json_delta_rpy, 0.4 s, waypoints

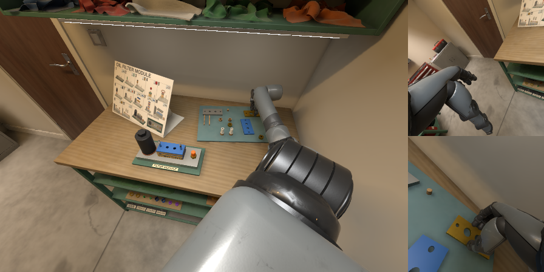R 367 -808 32, 1 0 -100, 66 -75 0, 36, tips 16 21 124, 26 71 125, 6 74 125, -13 40 61. L 542 272 254, 0 0 -100, -100 0 0, 96, tips 17 13 122, 29 -106 123, 6 -107 125, -18 -107 121. Base. Head -48 48. Camera 103 -59 623, 45 -50 -74, -74 -67 0

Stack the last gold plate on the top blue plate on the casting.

{"right": {"position": {"x": -0.5, "y": 0.7, "z": 11.2}, "rotation": {"roll": 0.0, "pitch": 0.0, "yaw": -2.0}, "grip": 0.22, "thumb": {"thumb_x": 2.0, "thumb_y": 12.9, "thumb_z": -2.4}, "index": {"index_x": -0.9, "index_y": -8.2, "index_z": -2.1}, "middle": {"middle_x": 0.0, "middle_y": -5.6, "middle_z": -1.4}, "ring": {"ring_x": 0.0, "ring_y": 1.0, "ring_z": -3.0}}, "left": {"position": {"x": -0.1, "y": 0.5, "z": 0.0}}}
